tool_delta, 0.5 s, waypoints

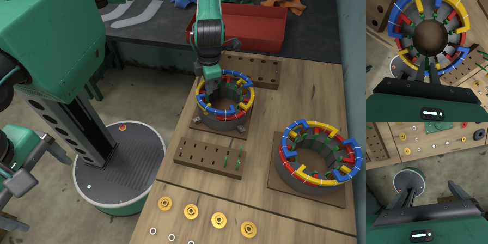R -277 368 137, 0 100 0, -32 0 -95, 110. L 34 575 551, -1 100 0, 21 0 -98, 12. Base. Camera 729, -8 81 58, 100 9 0

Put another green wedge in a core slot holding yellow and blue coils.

R500500500500500500500 L500500518500500500495 B500500500
